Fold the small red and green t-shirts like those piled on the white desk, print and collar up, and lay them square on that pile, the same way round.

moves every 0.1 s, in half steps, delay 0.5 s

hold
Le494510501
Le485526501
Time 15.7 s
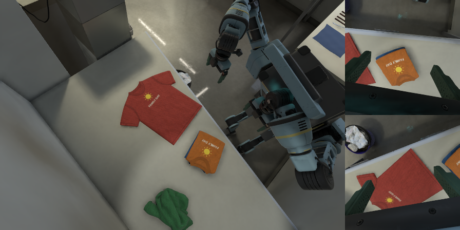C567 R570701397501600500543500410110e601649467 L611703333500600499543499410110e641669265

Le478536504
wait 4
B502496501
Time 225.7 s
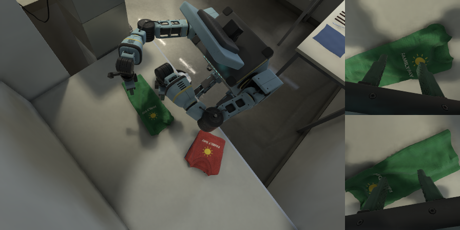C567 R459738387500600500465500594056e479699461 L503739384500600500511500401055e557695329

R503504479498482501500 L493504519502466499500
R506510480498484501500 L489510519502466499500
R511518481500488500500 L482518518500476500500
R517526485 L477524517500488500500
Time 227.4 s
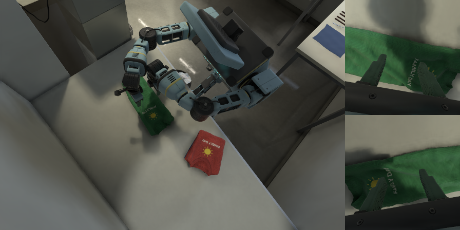C567 R466749376500600500444500583060e481703452 L493749395500600500556500417058e549699343

R501558502 L503556501e498522501
R501556502 L502556504
R501556502 L501556502
R501550502 L501548502
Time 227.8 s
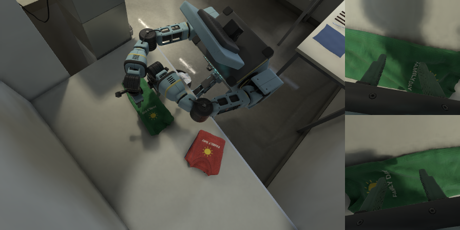C567 R466756377500600500444500583060e481708452 L493757395500600500556500417058e549703343

R500538500 L500538500
R500528500 L501528502
R500524500 L500524500
R500518500 L500518500
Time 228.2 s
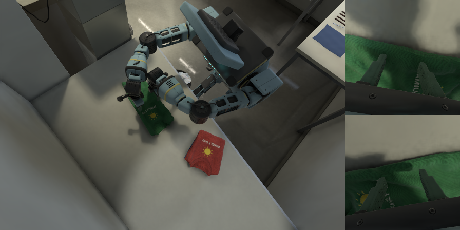C567 R466769377500600500444500583060e481714453 L493769395500600500556500417058e549709343

R502514499 L500514500
R501510502 L500510500
R501510502
Re500496500
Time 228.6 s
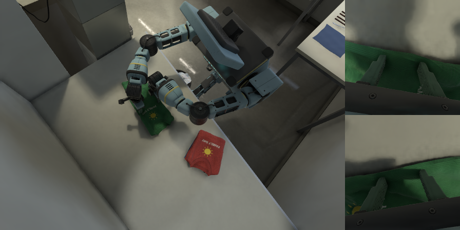C567 R466776377500600500444500583060e482718453 L493776395500600500556500417058e549713344

hold
hold
hold
R500508500503500501490 L499506498500500500492
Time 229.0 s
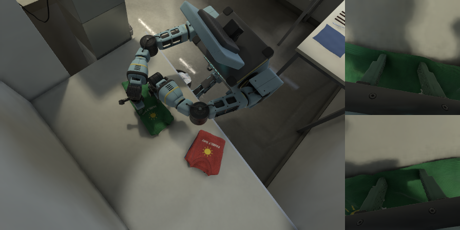C567 R466777377500600499444501583060e482719453 L493777395500600500556500417058e549714344

R500506500503500501490 L499504498500500500490
R501506502500500500490 L500504500500500500490
L500504500
hold
R499506503502500499494
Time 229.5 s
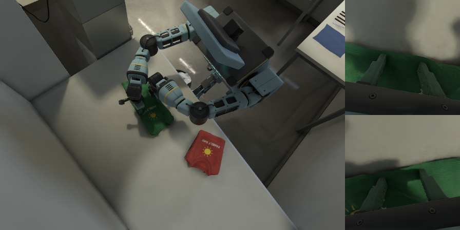C567 R466777377500600499444501583060e482717453 L493777395500600500556500417058e549714344

hold
hold
R500506500501500502492 L500504500502500499490
L500504500502500499490
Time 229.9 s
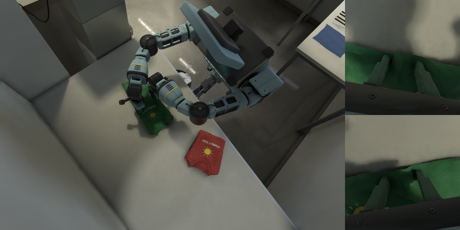C567 R467777377500600499444501583050e482717453 L493777395500600499556499417046e549714344

L500504500500500500490
L500504500500500500503
hold
R499506503502500499493
